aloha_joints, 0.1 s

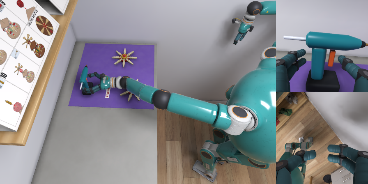R joints 92 126 -45 136 -57 89 -49, 303 -355 144, 2 0 -100, -2 -100 0, 23, tips 0 -20 129, 12 19 131, -12 19 131. L joints 114 49 -121 50 19 -52 -143, 848 438 87, 82 56 -9, 57 -82 4, 75, tips 0 47 146, 12 -46 146, -12 -45 147. Torso joints 382. Base. Camera 139 825 1067, 36 -44 -82, -78 -63 -1
[1.990, 0.859, -2.116, 0.877, 0.328, -0.900, -2.501, 0.60, 0.000, 0.047, 0.146, 0.012, -0.046, 0.146, -0.012, -0.045, 0.147, 1.598, 2.207, -0.777, 2.374, -0.994, 1.557, -0.851, 0.18, 0.000, -0.020, 0.129, 0.012, 0.019, 0.131, -0.012, 0.019, 0.131, 0.382, 0.000, 0.000, 0.000]

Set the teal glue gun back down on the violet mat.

[2.034, 0.900, -2.135, 1.011, 0.321, -0.980, -2.480, 0.60, 0.000, 0.046, 0.146, 0.012, -0.046, 0.147, -0.012, -0.046, 0.147, 1.599, 2.210, -0.777, 2.375, -0.993, 1.557, -0.853, 0.18, 0.000, -0.021, 0.130, 0.012, 0.020, 0.131, -0.012, 0.019, 0.131, 0.382, 0.000, 0.000, 0.000]
